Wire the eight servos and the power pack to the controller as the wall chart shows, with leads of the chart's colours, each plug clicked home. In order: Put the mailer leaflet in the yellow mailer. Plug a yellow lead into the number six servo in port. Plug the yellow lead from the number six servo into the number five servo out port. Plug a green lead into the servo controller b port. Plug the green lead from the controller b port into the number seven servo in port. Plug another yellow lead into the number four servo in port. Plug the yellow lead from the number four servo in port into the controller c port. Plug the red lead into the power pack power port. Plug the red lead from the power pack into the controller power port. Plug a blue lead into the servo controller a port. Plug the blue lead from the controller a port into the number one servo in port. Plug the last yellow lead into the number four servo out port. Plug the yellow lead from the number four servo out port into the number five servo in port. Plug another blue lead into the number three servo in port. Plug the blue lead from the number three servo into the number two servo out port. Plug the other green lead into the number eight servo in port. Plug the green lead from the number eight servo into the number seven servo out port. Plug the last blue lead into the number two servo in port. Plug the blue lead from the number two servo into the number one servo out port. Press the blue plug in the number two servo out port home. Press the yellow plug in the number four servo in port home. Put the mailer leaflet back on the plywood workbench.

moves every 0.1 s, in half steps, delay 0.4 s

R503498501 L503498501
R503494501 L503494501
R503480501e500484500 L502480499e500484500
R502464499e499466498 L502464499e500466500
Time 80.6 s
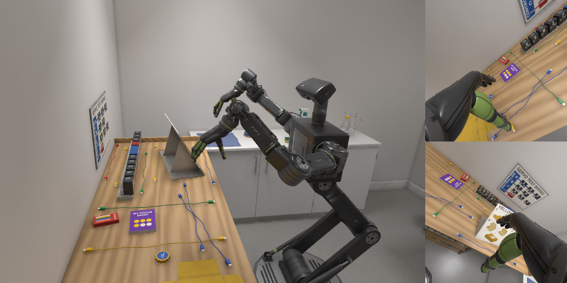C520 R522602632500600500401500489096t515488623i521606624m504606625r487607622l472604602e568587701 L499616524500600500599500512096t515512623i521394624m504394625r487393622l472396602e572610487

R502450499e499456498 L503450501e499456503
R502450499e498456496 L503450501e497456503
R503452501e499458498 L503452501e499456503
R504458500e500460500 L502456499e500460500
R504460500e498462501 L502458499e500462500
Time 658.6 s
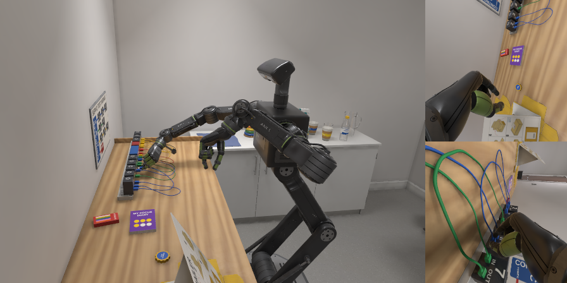C520 R409679632425563479527500404001t515536624i516559625m507545563r490543556l478541551e503617682 L500609490491590457592491462008t516470625i515438626m506457574r490460566l479461559e578590454

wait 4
R498496501
R496496502
R494498501
R493498499
R493498499
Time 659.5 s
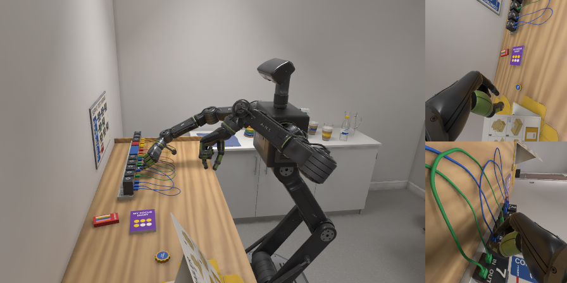C520 R409679632425562479526498403001t515536624i516559625m507545563r490543556l478541551e503617682 L500609490491590457592491462008t516470625i515438626m506457574r490460566l479461559e578590454

R492498502
R488498503
R486500502
R481500502t502523491
R480500505
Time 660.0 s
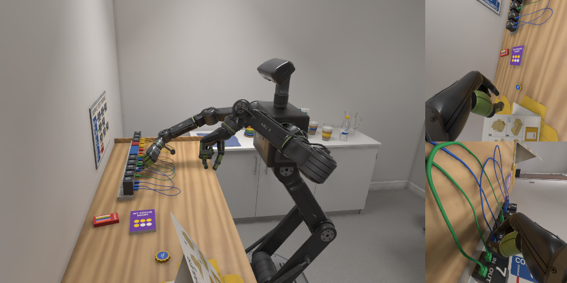C520 R407679632425563478526498404001t516536624i516559625m507545563r490543556l478541551e502618679 L500609490491590457592491462008t516470625i515438626m506457574r490460566l479461559e578590454

hold
hold
hold
R488502508
R490502507
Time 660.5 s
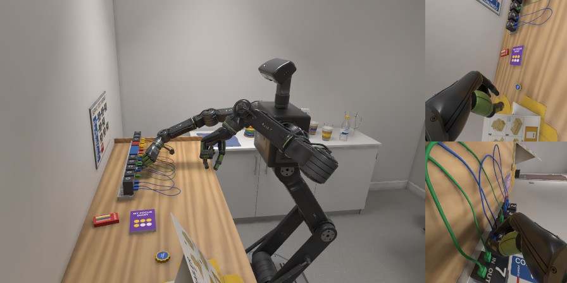C520 R406679632425563478527498404000t520540623i515562625m507545563r490543556l478541551e501619677 L500609490491590457592491462008t516470625i515438626m506457574r490460566l479461559e578590454

R497502508
R503500507
R510500507
R516498506
R521492503t500522490i505474489
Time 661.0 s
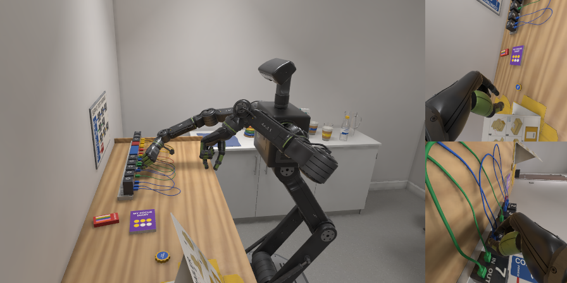C520 R407679632425563478527498404000t521540623i515562625m507545563r490543556l478541551e501619678 L500609490491590457592491462008t516470625i515438626m506457574r490460566l479461559e578590454

R523486502
R519484502
R514488502
R510490502
hold
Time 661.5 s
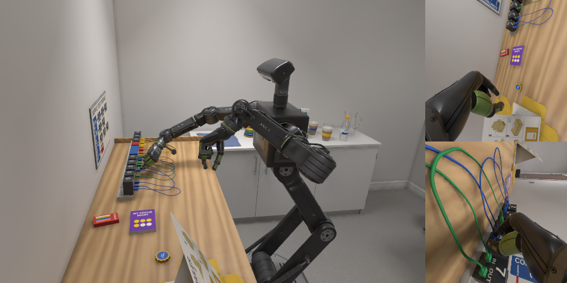C520 R409679632425562479526498403000t520539624i515561625m507545563r490543556l478541551e503617683 L499609490491590457592491462008t516470625i515438626m506457574r490460566l479461559e578590454

R503494501
hold
hold
hold
hold
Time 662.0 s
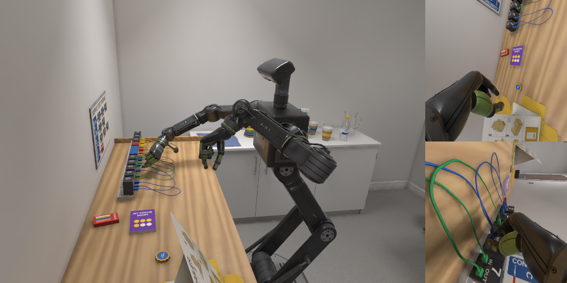C520 R412676633425562479526498403000t520539623i515561625m507545563r490543556l478541551e505615686 L500609490491590457592491462008t516470625i515438626m506457574r490460566l479461559e578590454

Ri505475490
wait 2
Rt500517493i504480493
Rt500513495i503483494
Rt499511496i502486495
Rt499509497i501487496
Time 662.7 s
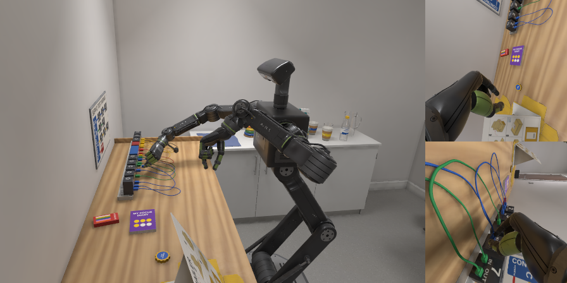C520 R412676633425562479526498403000t520539623i515561626m507545563r490543556l478541551e505615687 L500609490491590457592491462008t516470625i515438626m506457574r490460566l479461559e578590454

Rt500508497i502489497
Rt500508497i502491497
Rt500507498i501491498
Ri501492498
Rt500507498
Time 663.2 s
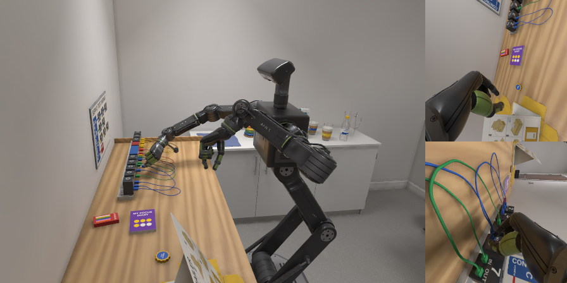C520 R412676633425562479526498403001t519538624i515561626m507545563r490543556l478541551e505615687 L500609490491590457592491462008t516470625i515438626m506457574r490460566l479461559e578590454

Ri501493498
Rt500510496i501491497m500500501r500499501
Rt502518493i503483494m500500502l500500501
Rt502524489i504476490m500500501
hold
Ri504475490m500500499r500501499l500500499
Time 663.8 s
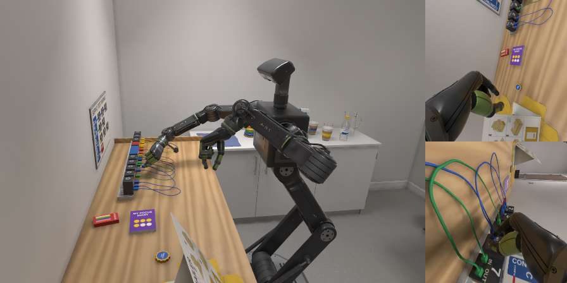C520 R412676633425562479526498403001t519537624i515561626m507545563r490543556l478541551e505615687 L500609490491590457592491462008t516470625i515438626m506457574r490460566l479461559e578590454

Ri505475490
Ri502474489
Rt503522490i499473488
Ri505475490
hold
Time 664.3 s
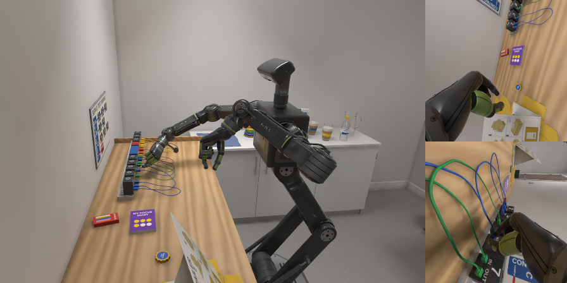C520 R412676633425562479526498403000t521539623i518562626m507545564r490543557l478541552e505615687 L500609490491590457592491462008t516470625i515438626m506457574r490460566l479461559e578590454

hold
hold
R503498501500498500500
R503500501503494501500t498522490
R501500502507486501500
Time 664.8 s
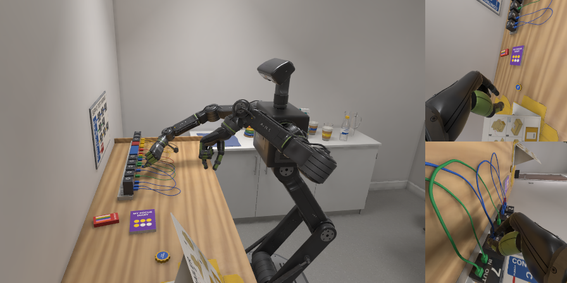C520 R412676633425562479526498403000t523539623i515561626m507545563r490543556l478541551e505615687 L500609490491590457592491462008t516470625i515438626m506457574r490460566l479461559e578590454

R502500504509480500500
R502500504512474501500
R502504504513472500500
R502502504513472500500
R502502504514474502500
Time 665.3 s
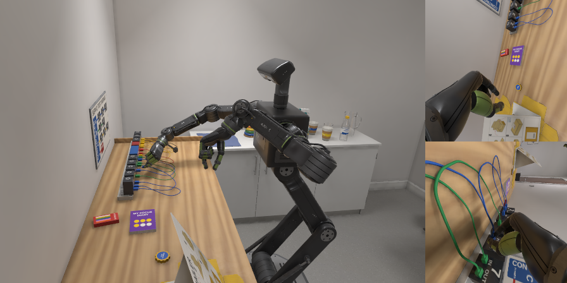C520 R412677633426563476533502405000t523539623i515561626m507545563r490543556l478541551e504615684 L500609490491590457592491462008t516470625i515438626m506457574r490460566l479461559e578590454

R499502503511478504500
R494500501507484501500t497522490
R489500501504492500500
R488498499e484516432
R493496499e486520432
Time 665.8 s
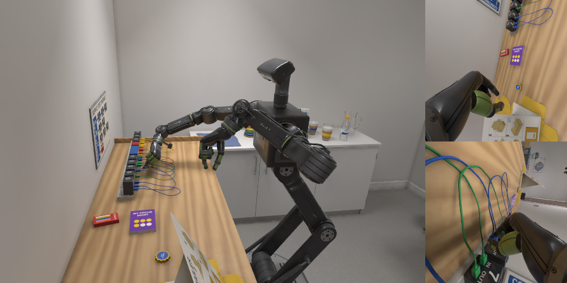C520 R412678633432565466555513417000t523540623i515561626m507545563r490543556l478541551e498616674 L500609490491590457592491462008t516470625i515438626m506457574r490460566l479461559e578590454

Re490520436
Re495516460
hold
R501492497
hold
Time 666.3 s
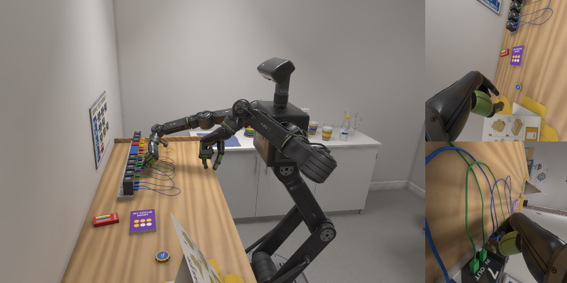C520 R410678633434566463559515421000t523539623i515561626m507545563r490543556l478541551e495620659 L500609490491590457592491462008t516470625i515438626m506457574r490460566l479461559e579590454

hold
hold
R503498503
Rt497522490i505475489e502492528
R506494504e506476566
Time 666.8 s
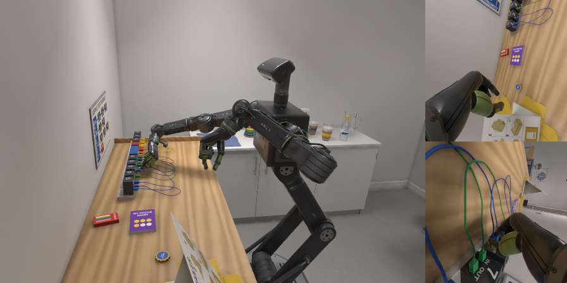C520 R409678633434566464559515421000t523539623i515561626m507545563r490543556l478541551e494621654 L500609490491590457592491462008t516470625i515438626m506457574r490460566l479461559e579590454

R515486504
R522478505
R528474503
R531470501500502500500
R537470503500508500500
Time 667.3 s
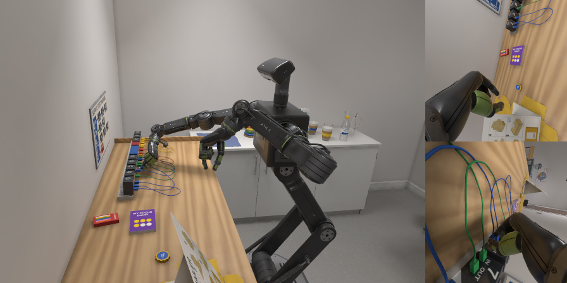C520 R410677633434566464559515420000t522539623i515561626m507545563r490543556l478541551e496616666 L500610490491590457592491462008t516470625i515438626m506457574r490460566l479461559e579590454

R544472504497514499500
R550474503497520499500
R556474503498528501500t496522490
R556476503500530500500
R554480502499528498500
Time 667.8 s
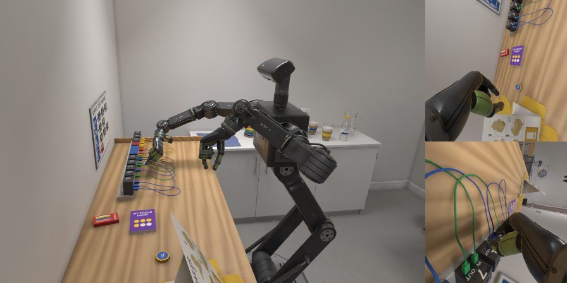C520 R418670634432566468554516417000t522539623i515561626m507545563r490543556l478541551e504606686 L500609490491590457592491462008t516470625i515438626m506457574r490460566l479461559e579590454

R541484499497520499500
R526490499498514501500
R515494500
R507496501499502498500
hold
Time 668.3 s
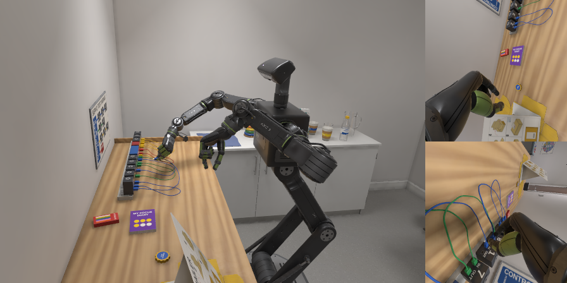C520 R431665636426566486532515406000t520539623i515561626m507545563r490543556l478541551e515596700 L500609490491590457592491462008t516470625i515438626m506457574r490460566l479461559e578590454

R503498501500500500500
hold
hold
R500498500498504501500
R499502498497508499500
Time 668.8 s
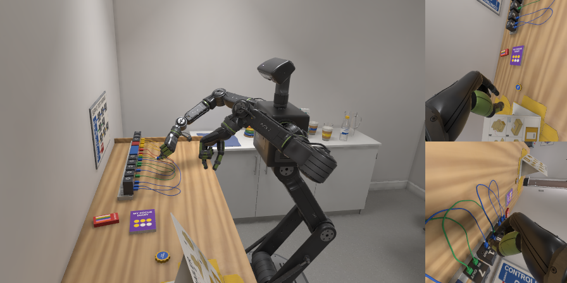C520 R432664636426566488529515405000t520539623i515561626m507545563r490543556l478541551e516594701 L500609490491590457592491462008t516470625i515438626m506457574r490460566l479461559e578590454

R500506496495516498500
R499508489492522497500
R500510487488528497500
R499510487486532498500t499521490
R500512487486534498500
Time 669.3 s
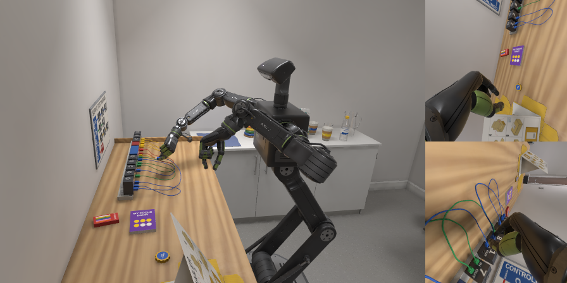C520 R432665636425566491523513403000t520539623i515561626m507545563r490543556l478541551e516594700 L500609490491590457592491462008t516470625i515438626m506457574r490460566l479461559e578590454

R499512487487534500500
R499514487487534500500
R499514487487534500500
R502512490487534501500
R506510493489534501500e487512486
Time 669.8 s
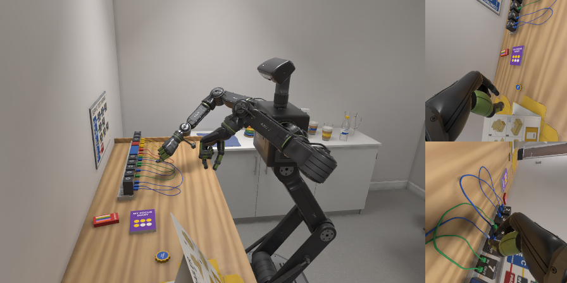C520 R431669632426568505494500400000t520539623i515561626m507545563r490543556l478541551e512592697 L500609490491590457592491462008t516470625i515438626m506457574r490460566l479461559e578590454

R511506495493534499500e485506483
R514504498497536497500t500522490e485508483
R518502501501536497500e490514489
R521502503500536496500e490516489 Le501494502
R522504505500536496500e490520489
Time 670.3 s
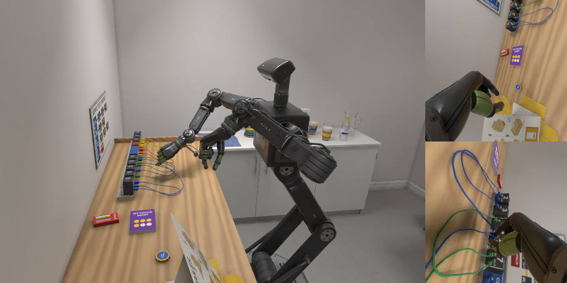C520 R431672630430569518466490406000t520539623i515561626m507545563r490543556l478541551e509593693 L500609490491590457592491462008t516470625i515438626m506457574r490460566l479461559e578590454

R520498504500536496500e487520486
R522504505499536494500e484518481
R520500506500536496500e482508475
R528506509501536497500e481508473
R535506510504536498500e482512471
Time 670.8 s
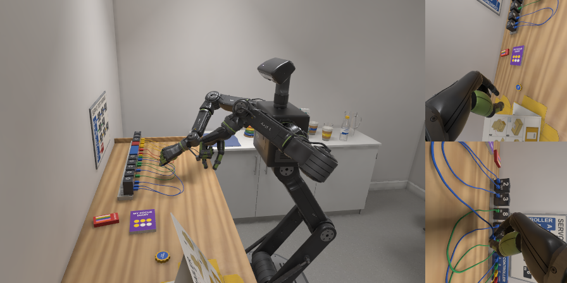C520 R436674631442572539437491423000t520539623i515561626m507545563r490543556l478541551e506597690 L500609490491590457592491462008t516470625i515438626m506457574r490460566l479461559e579589454

R542510514506536499500
R549510515508536498500
R551514516511536499500
R552512518511536499500
R552514518510534498500e487520471
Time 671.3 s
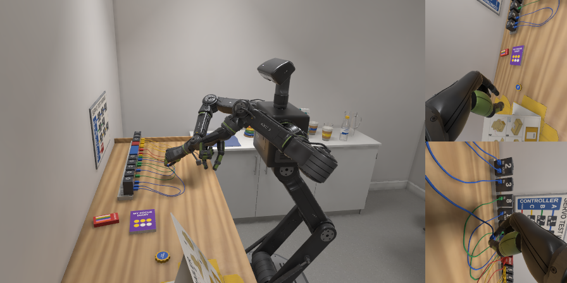C520 R444676634461573556415494448000t520539623i515561626m507545563r490543556l478541551e502600684 L500609490491590457592491462008t516470625i515438626m506457574r490460566l479461559e579590454

R552514518510534498500
R545512517509532496500
R540510515507528497500e491512476
R527506512505520497500e492506477
R517504508504512498500t501523490i505475490e496502491
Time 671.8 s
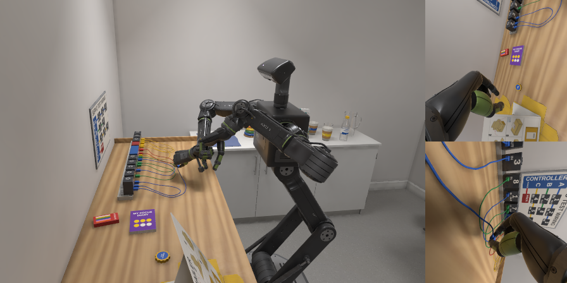C520 R460680639486568572402499481000t520539623i515561626m507545563r490543556l478541551e498608676 L500610490491590457592491462008t516470625i515438626m506457574r490460566l479461559e579589454

R509502505
hold
hold
hold
hold
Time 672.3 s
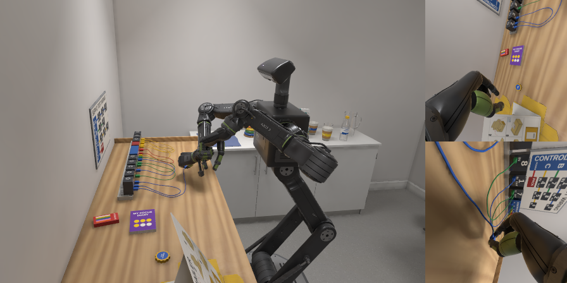C520 R467682641499566575400502497000t521539623i515561626m507545563r490543556l478541551e497610672 L500609490491590457592491462008t516470625i515438626m506457574r490460566l479461559e579589454

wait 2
R503500501
R503504501
R502508504
R502512504
R501514502
R501516502
R501516502
